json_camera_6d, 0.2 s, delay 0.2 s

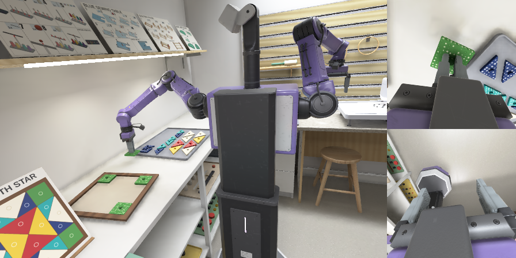R 730 -201 1113, 11 94 32, 91 4 -41, 94. L -371 127 1283, 11 94 32, 4 -33 94, 13. Base. Camera 564, -11 -94 -32
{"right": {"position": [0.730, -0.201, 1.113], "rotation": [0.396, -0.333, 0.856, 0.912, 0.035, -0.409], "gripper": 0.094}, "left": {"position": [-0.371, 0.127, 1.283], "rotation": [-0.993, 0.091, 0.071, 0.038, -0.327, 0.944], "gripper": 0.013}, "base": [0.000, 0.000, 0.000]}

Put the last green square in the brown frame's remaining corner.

{"right": {"position": [0.730, -0.201, 1.113], "rotation": [0.396, -0.333, 0.856, 0.912, 0.035, -0.408], "gripper": 0.094}, "left": {"position": [-0.408, 0.168, 1.173], "rotation": [-0.994, 0.094, 0.054, 0.021, -0.321, 0.947], "gripper": 0.000}, "base": [0.000, 0.000, 0.000]}
